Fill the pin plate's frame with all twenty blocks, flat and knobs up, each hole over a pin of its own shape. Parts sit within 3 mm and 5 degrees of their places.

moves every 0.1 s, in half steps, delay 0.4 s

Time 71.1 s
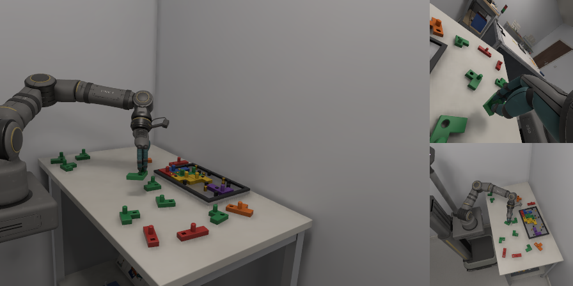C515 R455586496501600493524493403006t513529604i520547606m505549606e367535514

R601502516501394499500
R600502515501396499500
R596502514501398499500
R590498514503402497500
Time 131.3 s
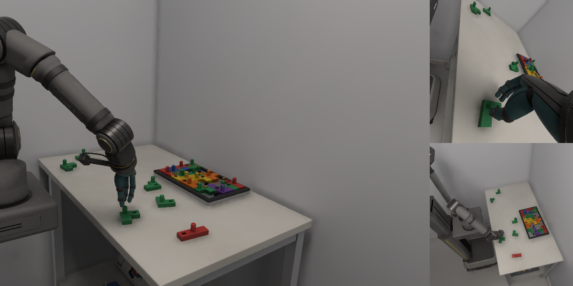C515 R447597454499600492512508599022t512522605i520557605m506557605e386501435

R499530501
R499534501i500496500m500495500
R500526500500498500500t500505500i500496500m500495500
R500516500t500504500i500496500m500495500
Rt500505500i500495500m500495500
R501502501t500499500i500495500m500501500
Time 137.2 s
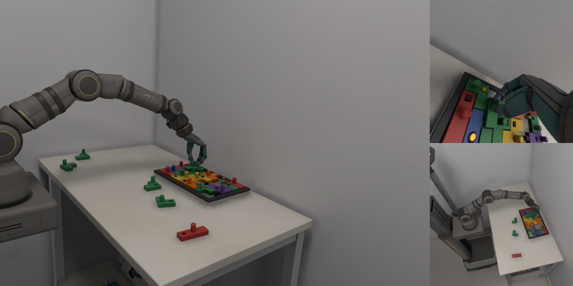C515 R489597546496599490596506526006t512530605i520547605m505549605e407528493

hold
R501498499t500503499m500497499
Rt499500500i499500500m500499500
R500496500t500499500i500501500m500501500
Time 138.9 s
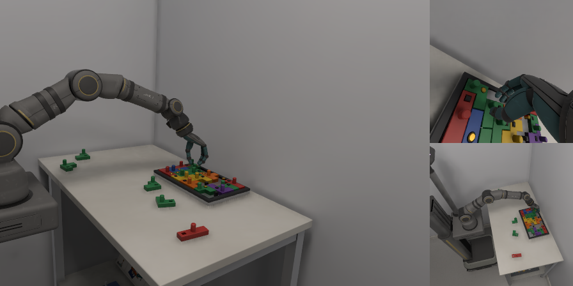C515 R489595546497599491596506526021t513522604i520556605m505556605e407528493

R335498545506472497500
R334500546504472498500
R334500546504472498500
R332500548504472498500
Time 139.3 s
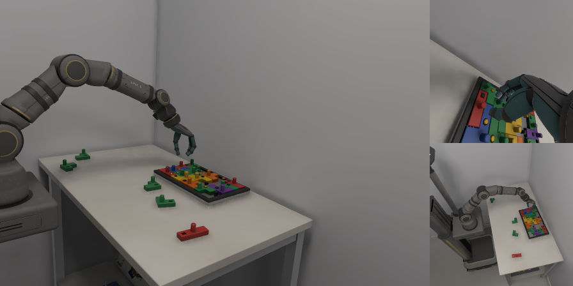C515 R474589550499600492594503535023t513521605i520557605m505557605e399518491

R332500548506472497500e439472477
R332500548507472498500e445478480
R334498546507472498500
R334498546506470500500
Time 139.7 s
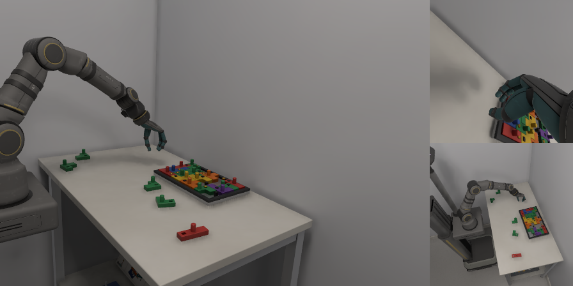C515 R445589558503600495587500550023t513521605i520557605m505557605e384508488

R334500546506470500500
R337504546506472500500
R338506545506472500500
R355518541506476500500
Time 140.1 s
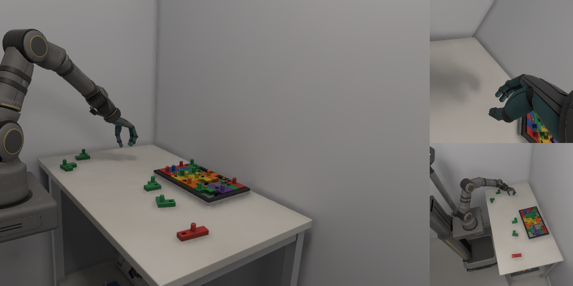C515 R416589567505600500577496563023t513521605i520557605m505557605e373504484

R378532533506478500500
R418538522504486501500
R454536512
R482524505501496501500
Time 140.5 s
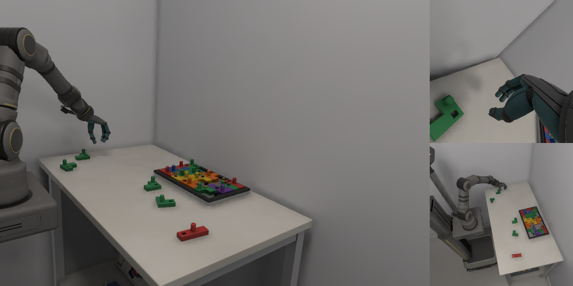C515 R387590575505600504565494576023t513521605i520557605m505557605e365503484

R496514502
hold
hold
hold
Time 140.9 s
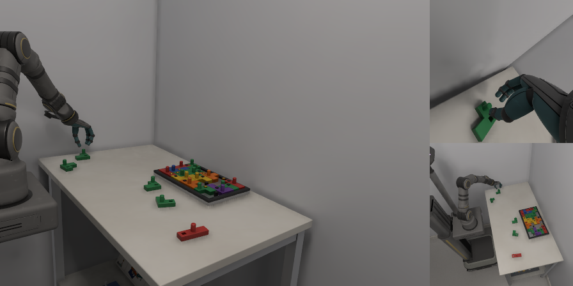C515 R373596578505600506559492580023t513521605i520557605m505557605e360506488

hold
hold
hold
R504498498
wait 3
R503514500t500505500i500497501m500496500
R503528500t500507500i500496501m500495500
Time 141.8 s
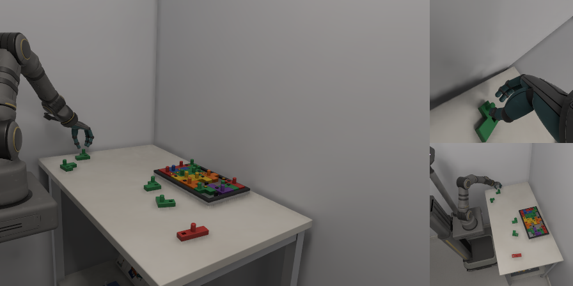C515 R373597579505600507559492581023t513521605i520557605m505557605e359506489

R503534500i500495500m500494500
R501526499t500506500i500493500m500494500
Rt500505500i500493500m500494500
Rt500505500i500494500m500494500
Rt500500499i500494499m500500499
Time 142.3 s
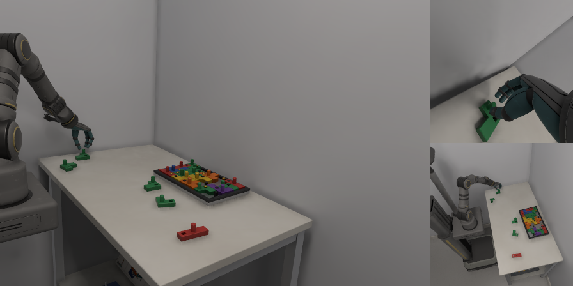C515 R373600579505600507559492581015t513526605i520554606m505553606e358508491

Rt500505498i499497498m500497498
Rt500508497i499497498m500497498
R503500500t500507498i499499499
Rm500498499
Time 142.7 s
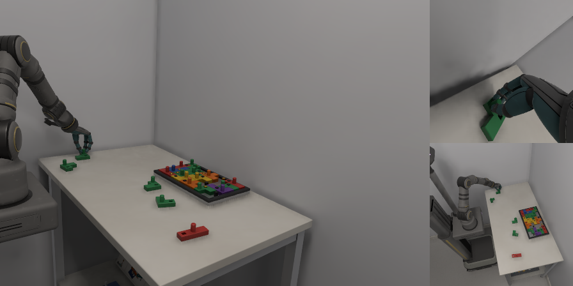C515 R373602579505600507559492581007t513529605i520549606m505549606e358508492

Ri499497499
R503482500
R501448499
R507422498
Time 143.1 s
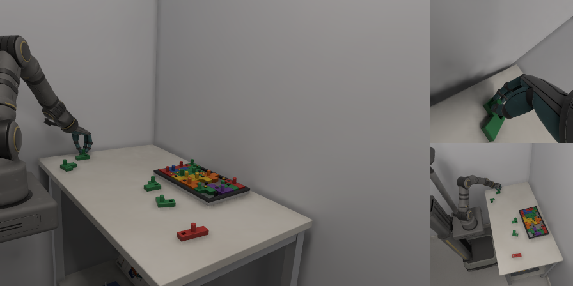C515 R373603579505600507559492581006t513529604i520548605m506548605e358509492

R514414496
R544430494
R587452490
R628472481
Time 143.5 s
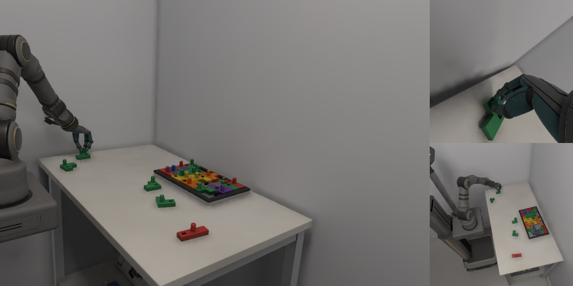C515 R373600579505600507559492581006t513529604i520548605m506549605e359508490

R656486474499500499500
R665494466
R668498461500498500500t501506499m500497499
R666498454500498500500t501507498
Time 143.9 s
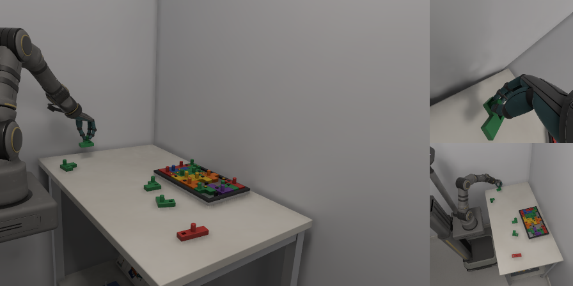C515 R379588578505600507559492581006t513529604i520548605m506549605e363503484

R666498448m499496499
R664498441
R662498434t501506498
R659498426500498500500t501505499m500497499
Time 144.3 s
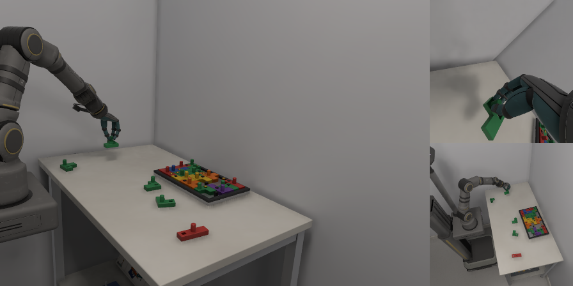C515 R410586573505600506558492581006t513529605i520548605m506549605e376503481

R655498419
R650500412m500498499
R647500406500498500500
R642500397
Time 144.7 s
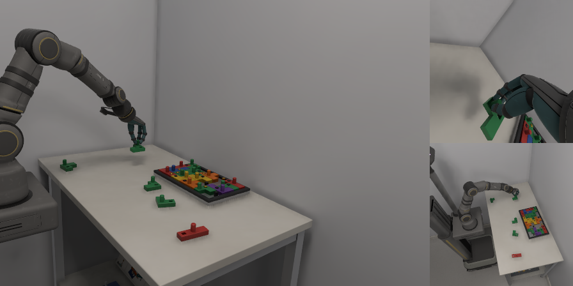C515 R434586565505600506558493581006t513530605i520548605m505548606e386504478

R638498390501498499500
R630500386
R623502382t501507498
R608510387500498500500m500497498
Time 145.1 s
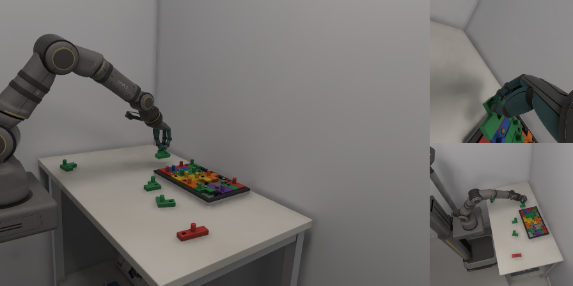C515 R460586551505600506557493582006t513529605i520548605m505548606e401508470

R589518399t501508497
R562524426
R535522456499500499500t500507498
R516516479
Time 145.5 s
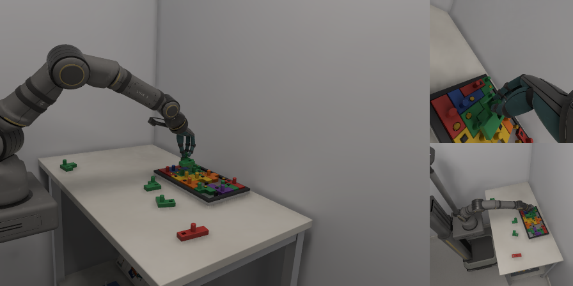C515 R483586532505600506556492582006t513529605i520548605m505548606e413515458

Rt500505498m500498499
R501504499
hold
Rt500505499
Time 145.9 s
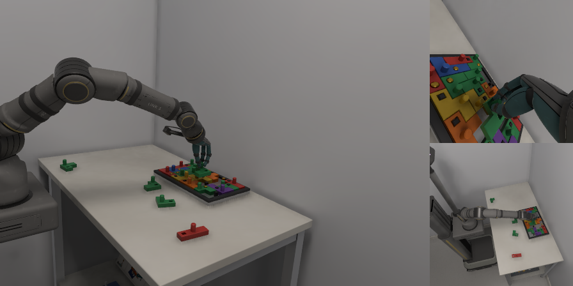C515 R496590518505600506555492583006t513530604i520548605m505548605e419522451

hold
hold
hold
R499500501
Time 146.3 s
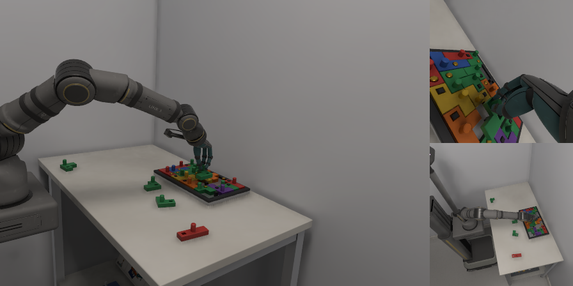C515 R496591517505600506556492583006t513530604i520548605m505548605e419522451

hold
hold
hold
R499508501492502500500
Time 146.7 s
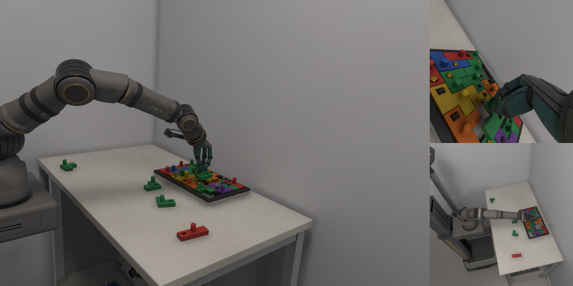C515 R496591517505600506556493583006t513529605i520548605m505548605e419522451

R497516503484504499500
R497520503486504498500
R499520501
R500518500
R500518500
